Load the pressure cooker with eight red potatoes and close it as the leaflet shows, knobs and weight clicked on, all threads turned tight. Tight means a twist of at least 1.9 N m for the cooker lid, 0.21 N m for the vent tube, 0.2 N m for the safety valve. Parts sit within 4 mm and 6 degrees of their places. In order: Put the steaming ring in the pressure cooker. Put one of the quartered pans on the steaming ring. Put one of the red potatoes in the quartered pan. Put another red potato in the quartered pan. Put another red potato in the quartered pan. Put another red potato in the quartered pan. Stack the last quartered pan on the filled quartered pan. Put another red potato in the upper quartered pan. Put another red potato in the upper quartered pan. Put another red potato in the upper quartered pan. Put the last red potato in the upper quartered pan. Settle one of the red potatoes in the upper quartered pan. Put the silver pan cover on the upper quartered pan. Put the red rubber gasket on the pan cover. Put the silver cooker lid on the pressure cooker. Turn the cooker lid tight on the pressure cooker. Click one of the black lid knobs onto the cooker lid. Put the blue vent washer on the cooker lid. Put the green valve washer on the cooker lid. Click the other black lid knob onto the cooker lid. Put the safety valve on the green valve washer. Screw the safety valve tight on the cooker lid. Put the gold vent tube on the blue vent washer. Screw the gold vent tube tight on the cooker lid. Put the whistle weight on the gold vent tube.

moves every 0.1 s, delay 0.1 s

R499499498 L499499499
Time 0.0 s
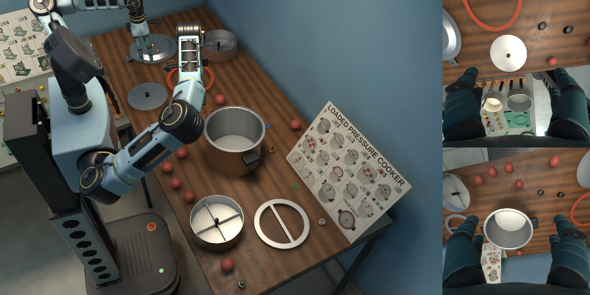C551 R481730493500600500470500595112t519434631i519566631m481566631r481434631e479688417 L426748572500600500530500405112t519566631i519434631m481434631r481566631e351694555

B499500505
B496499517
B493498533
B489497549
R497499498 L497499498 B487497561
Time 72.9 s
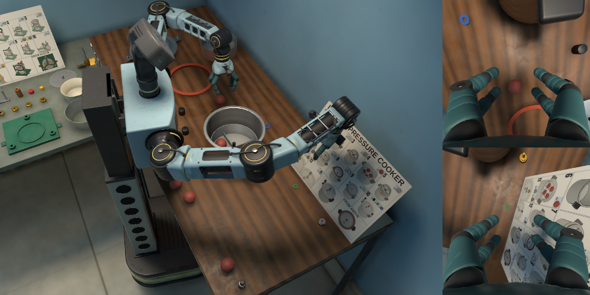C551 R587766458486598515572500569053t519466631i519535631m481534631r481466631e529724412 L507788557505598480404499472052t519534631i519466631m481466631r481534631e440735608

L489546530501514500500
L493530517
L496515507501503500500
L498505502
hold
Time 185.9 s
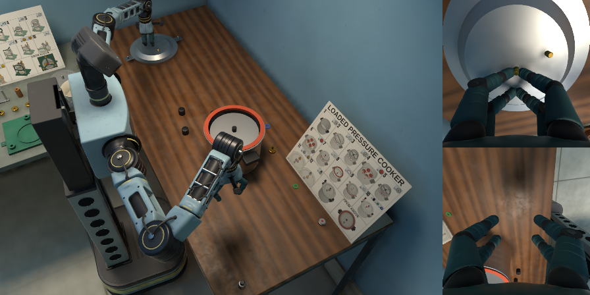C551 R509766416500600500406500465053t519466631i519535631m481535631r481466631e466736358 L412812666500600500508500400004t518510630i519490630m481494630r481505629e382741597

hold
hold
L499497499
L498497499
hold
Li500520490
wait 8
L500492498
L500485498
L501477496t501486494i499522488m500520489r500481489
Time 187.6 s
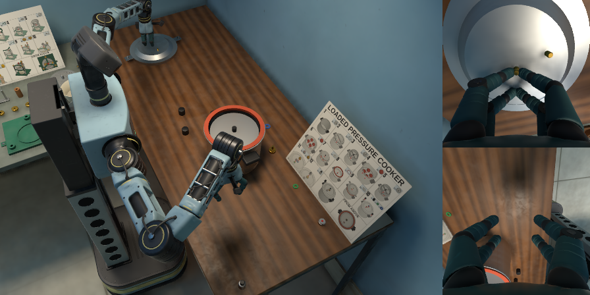C551 R509766416500600500406500465053t519466631i519535631m481534631r481466631e466736358 L411811666500600500508500400004t518510630i519490631m481494630r481505629e382741597

L504471492t501488495i499520490m500518491r500483491
L511468479t500485493i499524486m500522487r500479488
L519467467t500482491i499528483m500525484r500475484
L525470454t500479488i499531479m500529479r500472480
L529472447500499499500t500477486i500534475m500532476r500469476
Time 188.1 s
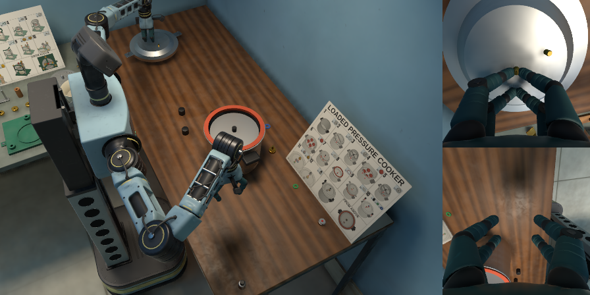C551 R509766416500600500406500465053t519466631i519535631m481535631r481466631e466736358 L414801661500600500508500400003t519510631i519490631m481495630r481505630e375740596

L532475443t500475484i500537471m500534472r500466472
L533476443499498499500t500474484i500538470m500536471r500465471
L533477442m500536470
L533477442
L533477442499499500500e502501500
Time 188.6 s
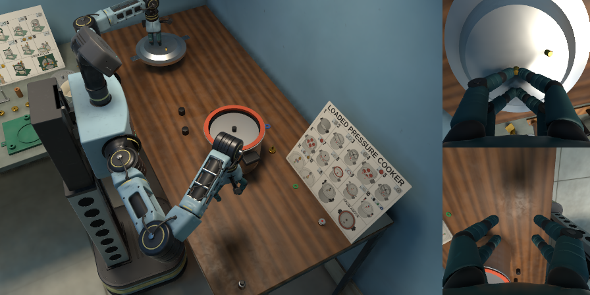C551 R509766416500600500406500465053t519466631i519535631m481535631r481466631e466736358 L427792640500600501509501400002t519509630i519491630m481495630r481505629e366741593

L533477442
L533477442499498500500
L533477441
L533477441
L532478441499499499500
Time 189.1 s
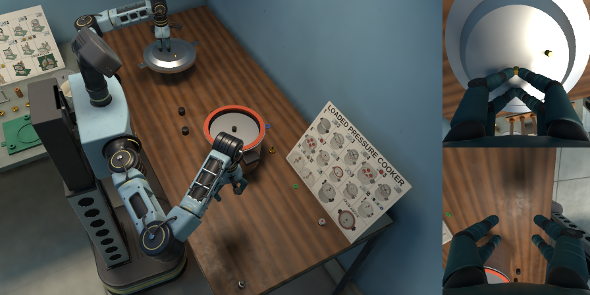C551 R509766416500600500406500465053t519466631i519535631m481535631r481466631e466737358 L441783616499600501511501401002t519509630i519491630m481495630r481505629e369741594

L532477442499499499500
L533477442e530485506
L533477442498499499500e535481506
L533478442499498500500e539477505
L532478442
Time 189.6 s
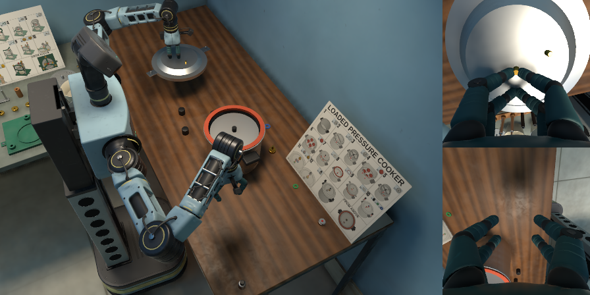C551 R509766416500600500406500465053t519466631i519535631m481535631r481466631e466736358 L454774593500600501512501401002t519509630i519491630m481495630r481505629e380736596

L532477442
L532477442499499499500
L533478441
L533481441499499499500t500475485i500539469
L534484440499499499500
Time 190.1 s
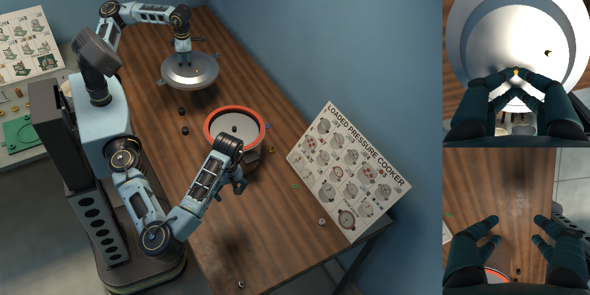C551 R509766416500600500406500465053t519466631i519535631m481535631r481466631e466737358 L468766570500600501515501401001t519508630i519491630m481495630r481505629e398726596

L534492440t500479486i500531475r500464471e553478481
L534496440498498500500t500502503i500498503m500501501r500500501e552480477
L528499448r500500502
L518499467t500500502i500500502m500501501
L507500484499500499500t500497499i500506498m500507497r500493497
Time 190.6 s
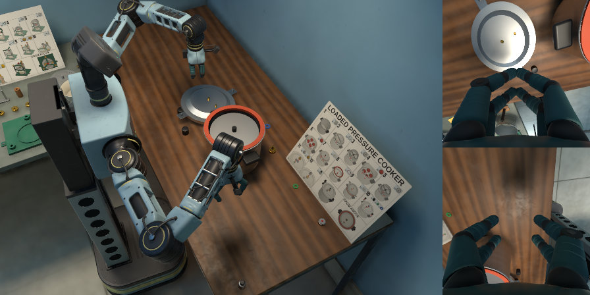C551 R509767416500600500406500465053t519466631i519535631m481535631r481466631e466736358 L481761546499600501517501401000t519507631i519493631m481494631r481507631e419718588

Lt500485492i500523487m500524486r500476486
Lt500484492i500524486m500525485r500475485
Lt500491496i500514493m500516492r500485492
Lt500499499i500503498m500504498r500496498
L500503503t500500499i500502498m500503498r500497498
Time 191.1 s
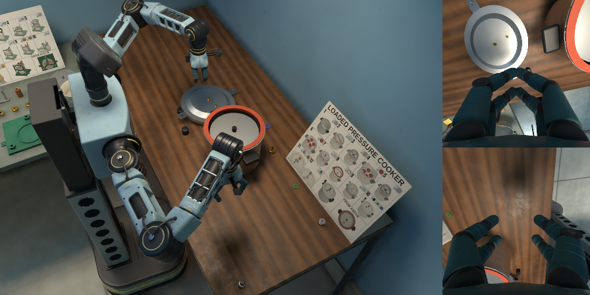C551 R509766416500600500406500465053t519466631i519535631m481535631r481466631e466736358 L483761542500600500517500401000t519505630i519495631m481495631r481505631e422717587

L501515511500500501500t500505500i500497499m500497499r500503499
L502530521499500503500t500511501i500489501m500489500r500511500
L504546532498500505500t500514501i500485501m500485500r500515500
L505556539498500506500
L506562542498501506500t500505500i500493500r500507500
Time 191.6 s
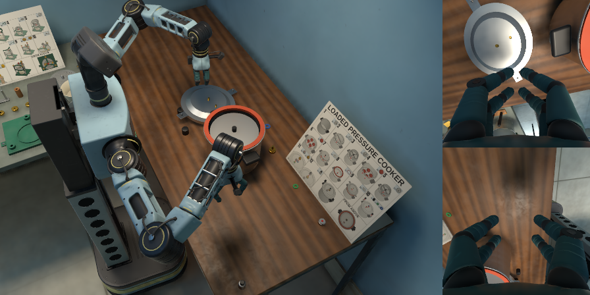C551 R509766415500600500406500465053t519466631i519535631m481535631r481466631e466736358 L485769547497600499517500401014t519516631i519486631m481486631r481514631e421721588

L505561540499501505500m500497500
L504553531499501504500e501519503
L502541522
L500524512m500501500
Lt500499500i500501500r500499500
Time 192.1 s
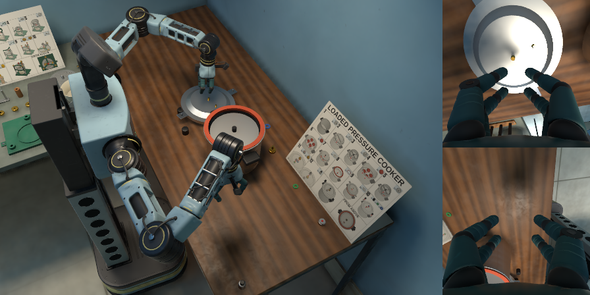C551 R509766416500600500406500465053t519466631i519535631m481535631r481466631e466736358 L487793561489599496516498401025t519521631i519479631m481479631r481521631e421731591

L499502501
hold
hold
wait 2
L499501501
hold
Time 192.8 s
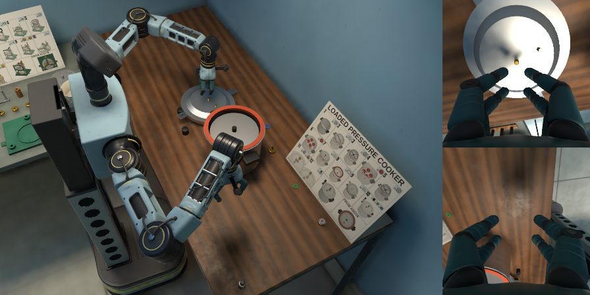C551 R509766416500600500406500465053t519466631i519535631m481535631r481466631e466736358 L487795563490599497516499401024t519520631i519480631m481480631r481520631e421732591

hold
hold
L497516499
L495531498
L494537498
L495531499
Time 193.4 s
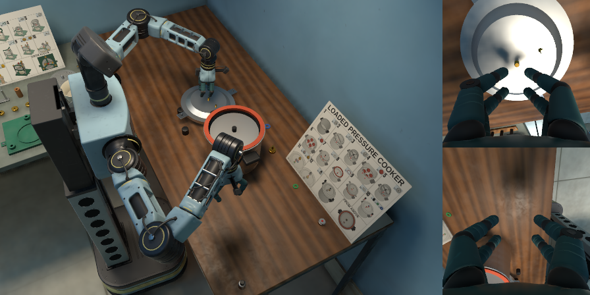C551 R509766416500600500406500465053t519466631i519535631m481535631r481466631e466736358 L487800563489599497516499401024t519520631i519480631m481480631r481520631e421733591

L497518500
L498509500500500500500
L499502500
hold
hold
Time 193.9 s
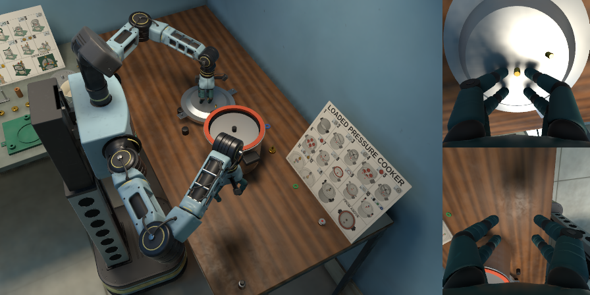C551 R509766416500600500406500465053t519466631i519535631m481535631r481466631e466736358 L486808562489599497516499401024t519520631i519480631m481480631r481520631e422736591

Lt500495500i500505500m500505500r500495500
hold
Lt500495500i500505500
Lt500495500i500505500m500505500r500495500
Lt500495500i500505500m500505500
Lt500495500i500505500r500496500
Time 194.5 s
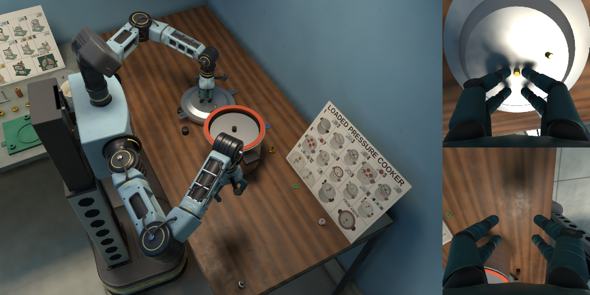C551 R509766416500600500406500465053t519466631i519535631m481535631r481466631e466736358 L486808562489599497516499401014t519515631i519485631m481485631r481515631e422736591

Lt500495500i500505500m500505500r500495500
Lt500500499i500505500m500505500
Lt500500499i500500499r500495500
Li500500499m500505500r500495500
Lm500504500r500495500
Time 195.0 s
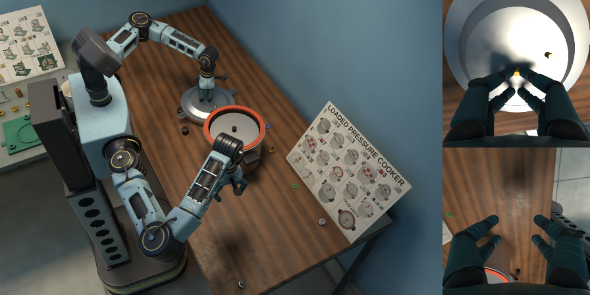C551 R509766416500600500406500465053t519466631i519535631m481535631r481466631e466736358 L486808562489599497516499401007t519513631i519489631m481492631r481509631e422736591

Lt500494498i500511496m500508497r500493497
Lt500483492i500527486m500523486r500477486
Lt500474485i500538473m500535472r500465472
Lt500473483i500539470m500537469r500464469
Lt500473483r500464470
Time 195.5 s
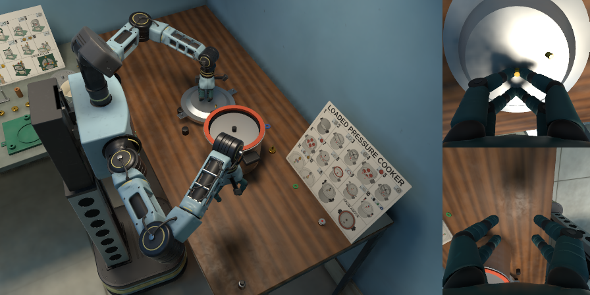C551 R509766416500600500406500465053t519466631i519535631m481535631r481466631e466736358 L486808563489599497516499401003t519510630i519491630m481495630r481505630e422736591

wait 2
L498495500t500479488i500532478m500530478r500471478
L498489500t500484493i500525486m500523486r500478486
L499482500t500488495i500520490m500517490r500483490
L500476499t500485493i500524487m500521487r500479487
L499471499t500482491i500528483m500525484r500475484
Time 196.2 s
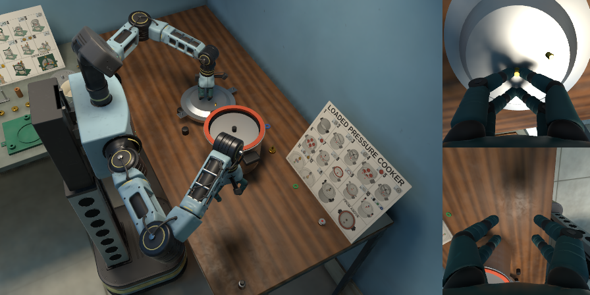C551 R509766416500600500406500465053t519466631i519535631m481535631r481466631e466736358 L486805563489599497516499401004t519511630i519491631m481495630r481505630e421736591

L499471499t500479489i500532479m500529480r500471480
L499478500t500477486i500535475m500532475r500468476
Lt500474484i500538471m500535471r500465472
L499495500t500473483i500539469m500536469r500464470
Lm500536470
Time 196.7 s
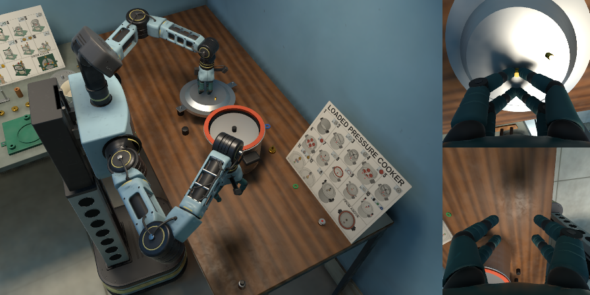C551 R509766416500600500406500465053t519466631i519535631m481534631r481466631e466736358 L486797562489599497516499401002t519510630i519491631m481496630r481505630e420733591

Lt499474484
hold
L499494499
L500487499501500499500
L502478498e501489498
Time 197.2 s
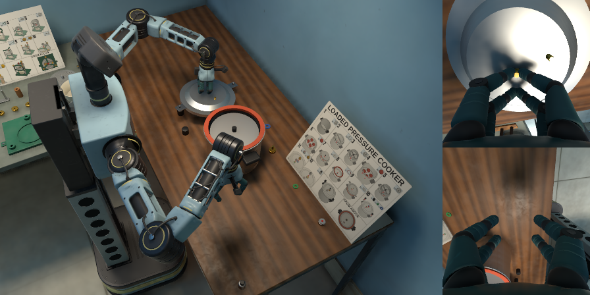C551 R509766416500600500406500465053t519466631i519535631m481535631r481466631e466736358 L486796562489599497516499401002t518510630i519491631m481496630r481505630e421733591

L503468498502500498500
L504462497502499498500
L504458497502499498500
L504456497502499498500
L504455497
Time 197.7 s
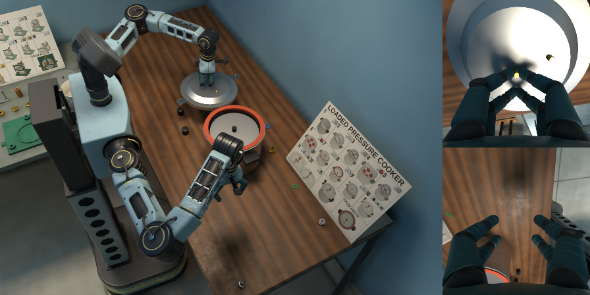C551 R509766416500600500406500465053t519466631i519535631m481535631r481466631e466736358 L488783562491600499516501401002t518510630i519491631m481496630r481505630e421728590

L504455496502499499500
L504457496502499498500
L503462497502499498500
L502468497
L501477498502500499500
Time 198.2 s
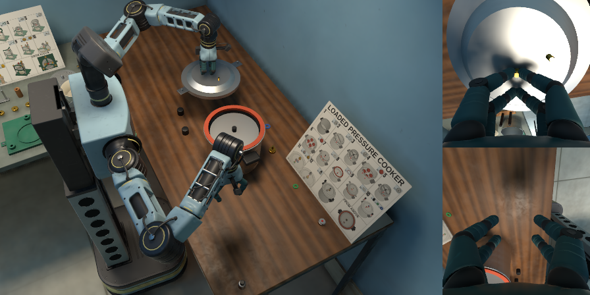C551 R509766416500600500406500465053t519466631i519535631m481535631r481466631e466736358 L490767560493600502518503402002t518510630i519491631m481496630r481505630e422722588

Le503492496
hold
L499497500500500500500
hold
hold
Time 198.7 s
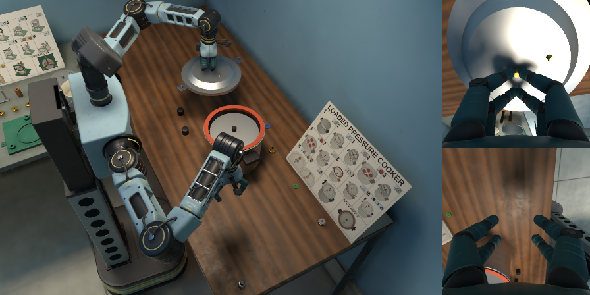C551 R509766416500600500406500465053t519466631i519535631m481535631r481466631e466736358 L490762560494600503518504402002t518510630i519491631m481496630r481505630e423719587

L503497488
L508496475500499499500
L513495459
L516495450501499499500t501475485i500539468
L517496444501499499500
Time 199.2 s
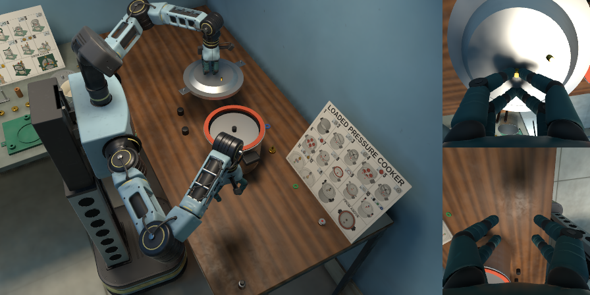C551 R509766416500600500406500465053t519466631i519535631m481535631r481466631e466736358 L493762552494600503518504402002t518510630i519491631m481496630r481505630e427718584

L518497443501498499500e532491469
L518498442500498498500e532492466
L518498442e531493463
L518498442500498498500e530495461
L518498442e530497457
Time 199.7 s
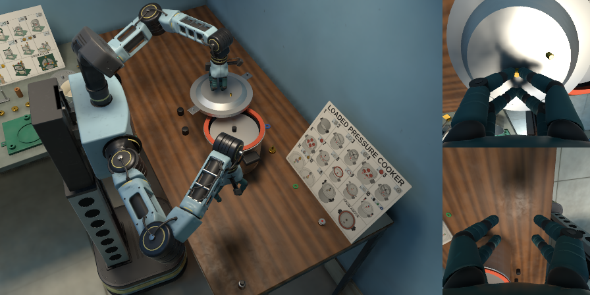C551 R509767416500600500406500465053t519466631i519535631m481535631r481466631e466736358 L501762528494600504520505402002t519510630i519492631m481496630r481505630e440715571

L518498442e528498454
L518498443500499498500e525500452
L517498445500498498500e522501451
L516499449e519502451
L513500457
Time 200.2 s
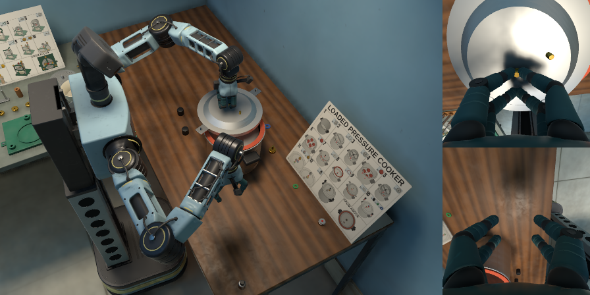C551 R509767415500600500406500465053t519466631i519535631m481534631r481466631e466737358 L509762504495600505523506403002t519510630i519492631m481496630r481505630e452714552

L510502467
L506501480
hold
hold
L498498501
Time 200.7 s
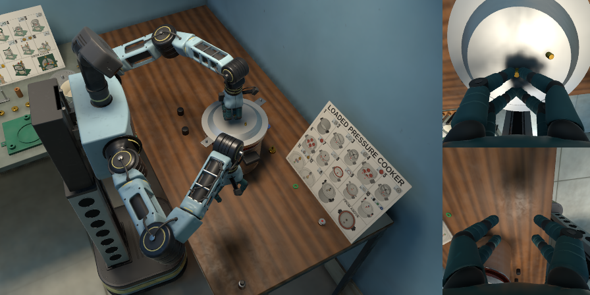C551 R509767415500600500406500465053t519466631i519535631m481535631r481466631e466736358 L513763493495600505523506403002t519510630i519492631m481496630r481505630e456715539

hold
hold
L498504501500503499500
L498509502500506499500
L497512502
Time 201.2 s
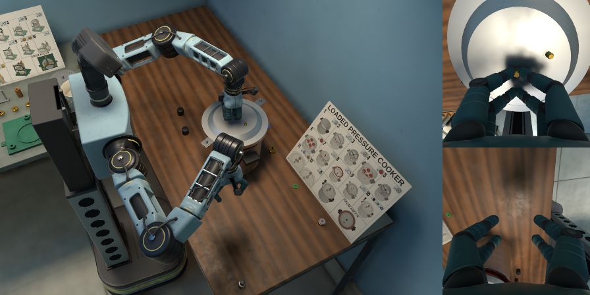C551 R509767415500600500406500465053t519466631i519535631m481535631r481466631e466736358 L513764493496600505522505403002t519510630i519492631m481496630r481505630e456715539

L498510502500504500500
L498505501
hold
L498499500
hold
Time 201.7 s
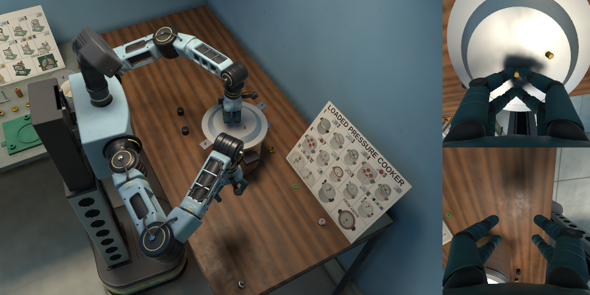C551 R509767415500600500406500465053t519466631i519535631m481535631r481466631e466736358 L513767493496600505517505402002t519510630i519492631m481496630r481505630e456717541

Li500539467
hold
hold
hold
L497497501
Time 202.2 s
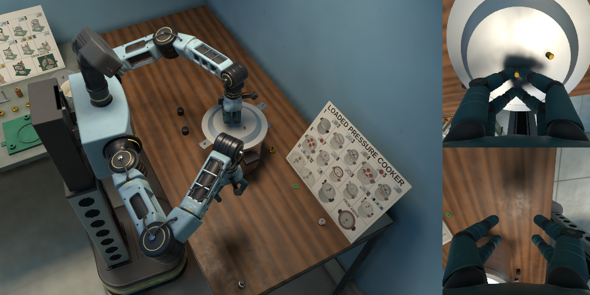C551 R509767415500600500406500465053t519466631i519535631m481535631r481466631e466736358 L513768493496600505517505402002t519510630i519492630m481496630r481505630e456717541

hold
hold
hold
hold
L498501501
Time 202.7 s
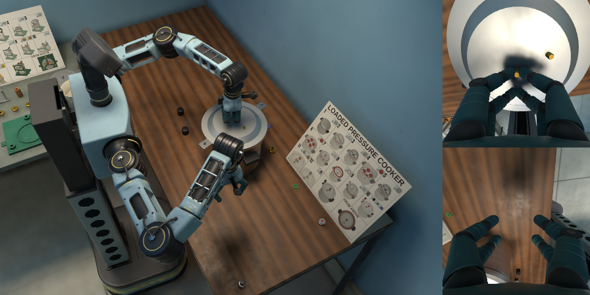C551 R509767416500600500406500465053t519466631i519535631m481535631r481466631e466736358 L512767494496600505517505402002t519510630i519492630m481496630r481505630e456717541

L498504501499499499500
L498506501
L498505501
L498503500
L498502500
